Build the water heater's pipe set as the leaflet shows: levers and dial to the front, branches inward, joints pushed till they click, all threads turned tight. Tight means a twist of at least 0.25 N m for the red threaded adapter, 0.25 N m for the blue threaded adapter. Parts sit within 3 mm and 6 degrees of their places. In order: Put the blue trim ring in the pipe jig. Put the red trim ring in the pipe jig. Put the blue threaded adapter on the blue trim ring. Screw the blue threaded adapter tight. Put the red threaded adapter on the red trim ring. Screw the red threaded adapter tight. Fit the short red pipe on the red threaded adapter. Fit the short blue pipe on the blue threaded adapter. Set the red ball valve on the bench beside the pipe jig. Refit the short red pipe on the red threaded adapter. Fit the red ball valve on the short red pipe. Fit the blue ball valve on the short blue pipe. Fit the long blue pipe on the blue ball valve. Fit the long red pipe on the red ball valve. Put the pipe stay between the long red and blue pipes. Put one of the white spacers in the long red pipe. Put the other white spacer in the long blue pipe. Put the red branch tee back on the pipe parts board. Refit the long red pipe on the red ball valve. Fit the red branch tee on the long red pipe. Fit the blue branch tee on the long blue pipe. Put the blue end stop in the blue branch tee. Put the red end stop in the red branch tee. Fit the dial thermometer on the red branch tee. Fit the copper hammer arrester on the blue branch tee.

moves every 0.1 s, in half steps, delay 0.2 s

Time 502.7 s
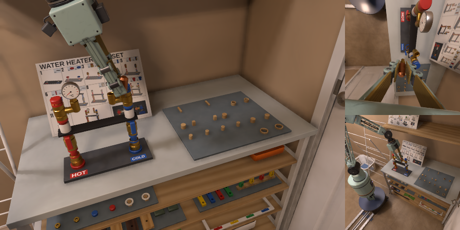C534 R457575409530594515474493596023e389431306

R456482544499488480500
R465498539499494490500
R480510523
R491516511501498502500
R498512501
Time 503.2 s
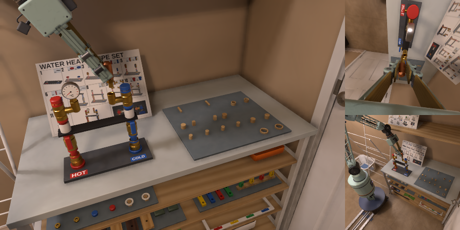C534 R447572419545588515466501594023e384432310

hold
hold
hold
R499508498
R497516497499500498500
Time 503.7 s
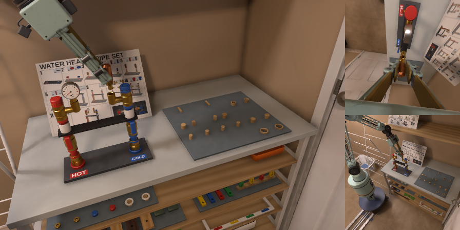C534 R446573419544588516465500594023e385432311

R497518500
R497514500
R500512500
R500508500
R500508500
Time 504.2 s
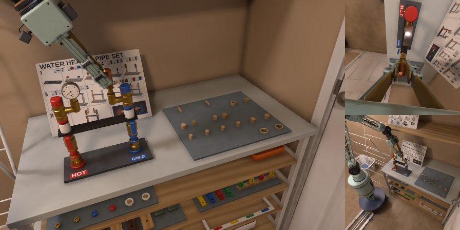C534 R446577418544588516465501594023e385432313

R499508498
hold
hold
hold
hold
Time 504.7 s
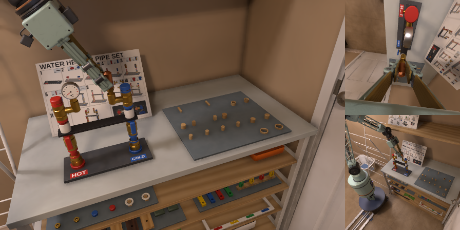C534 R446579418544588516465500594023e385433314

R500504500
R500508500
R500510500
R500508500
R500512500500500503500
R501516502
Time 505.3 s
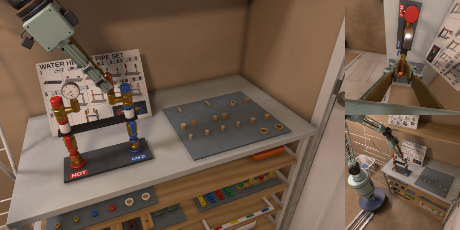C534 R446580418544588516465500594023e386433315

R504520502498500504500
R504524502
R506524500
hold
R506524500
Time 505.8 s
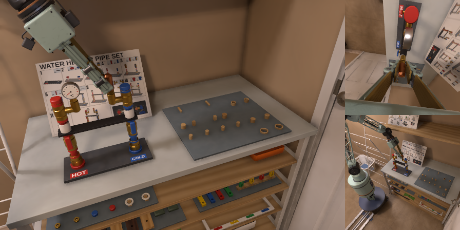C534 R446581419544589516465500594024e386433316

hold
R504522499
R502512499498500501500
R500502500500500500500
R500496500
R499494498499500498500
hold
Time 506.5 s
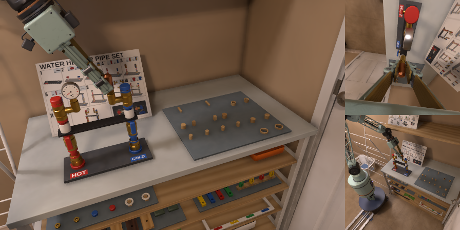C534 R446581418544588516465500594023e386433315

hold
R499492498
R499492498502502499500
hold
hold
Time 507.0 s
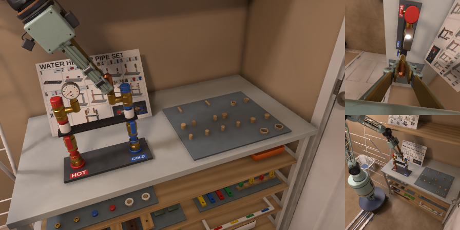C534 R446581418544588516465500594023e386433315

R497494500499500498512
hold
hold
hold
R500500500
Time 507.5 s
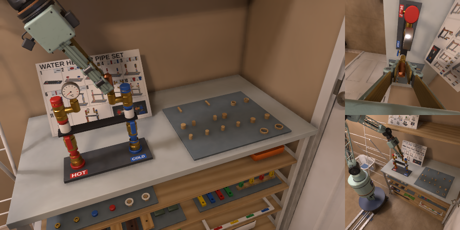C534 R446580418544588516465500594036e385433315

R493486498
R483468493
R474446485500504503500
R469430479500506506534
R467420471498508507500
